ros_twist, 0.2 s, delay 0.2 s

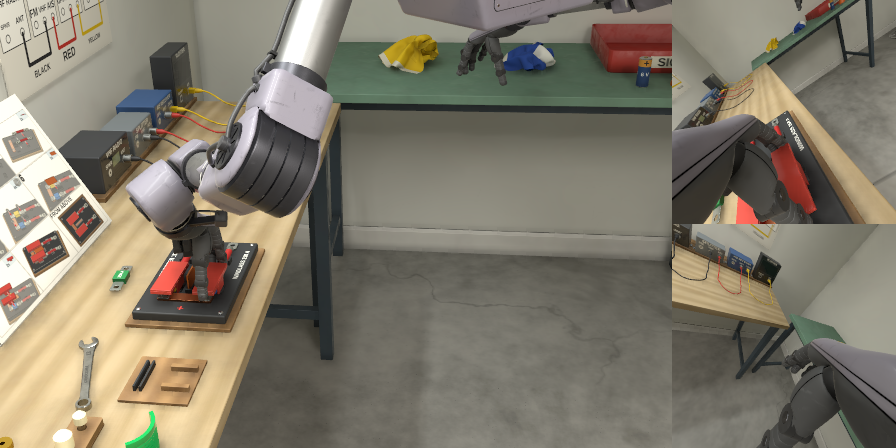R 407 -474 183, 0 0 -100, 100 0 0, 96, tips 15 -12 123, 26 105 124, 5 106 125, -16 106 122, -40 102 103. L 265 349 52, -4 -5 -100, -70 71 -1, 89, tips 15 6 125, 25 -98 127, 5 -98 125, -12 -43 56, -28 -40 50. Base. Camera -723 882 704, 69 -56 -46, -64 -77 -3

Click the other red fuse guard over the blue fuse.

right_twist: {linear: {x: 0.000, y: 0.000, z: 0.000}, angular: {x: 0.00, y: 0.00, z: 0.00}}
right_gripper: {position: 0.096}
right_thumb: {thumb_x: 0.000, thumb_y: 0.000, thumb_z: 0.000}
right_index: {index_x: 0.000, index_y: 0.000, index_z: 0.000}
right_middle: {middle_x: 0.000, middle_y: 0.000, middle_z: 0.000}
right_ring: {ring_x: 0.000, ring_y: 0.000, ring_z: 0.000}
right_little: {little_x: 0.000, little_y: 0.000, little_z: 0.000}
left_twist: {linear: {x: -0.002, y: 0.000, z: -0.007}, angular: {x: 0.00, y: 0.00, z: 0.00}}
left_gripper: {position: 0.071}
left_thumb: {thumb_x: 0.019, thumb_y: -0.221, thumb_z: -0.065}
left_index: {index_x: -0.010, index_y: 0.115, index_z: 0.000}
left_middle: {middle_x: 0.000, middle_y: 0.111, middle_z: -0.020}
left_ring: {ring_x: 0.000, ring_y: 0.005, ring_z: 0.005}
left_little: {little_x: 0.000, little_y: 0.000, little_z: 0.005}
cmd_vel: {linear: {x: 0.000, y: 0.000}, angular: {z: 0.00}}
